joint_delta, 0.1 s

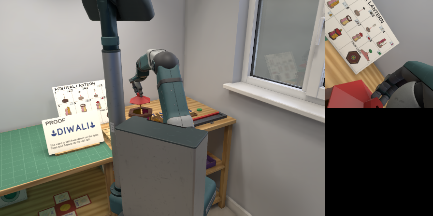R joints -46 27 80 30 -18, 528 483 273, 22 -4 -97, 50 86 8, 25, tips 15 26 124, 20 66 125, 4 66 125. Torso joints 568. Base. Camera -627 -297 729, 82 45 -37, 47 -88 -1

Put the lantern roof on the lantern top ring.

R500501511488500485t500515496i500491497m500495498 B500500500
